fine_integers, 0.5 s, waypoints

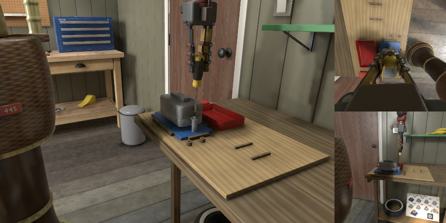R 519 449 254, -1 0 -100, -26 -97 0, 31. Base. Camera 956 -169 377, -63 69 -34, 74 67 0
51875,44923,25379,-31123,4153,116,3060,0,0,0

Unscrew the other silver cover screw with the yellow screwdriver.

51521,44815,25358,-23749,20615,-13,2145,20,-12,0
